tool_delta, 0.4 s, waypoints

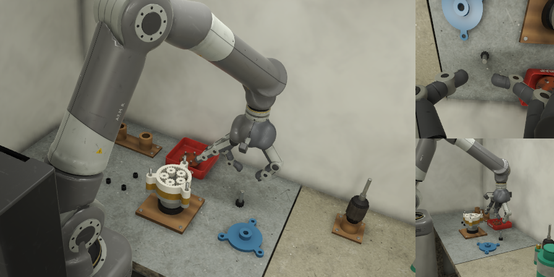R 185 729 889, 1 100 -1, -91 2 41, 37, tips 0 -39 164, 30 125 157, 0 21 160, -30 120 161. Camera 853, 7 58 81, 99 -11 0

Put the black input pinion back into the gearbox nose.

R499499537500500500485t500512494i500500500m500496500r500504496
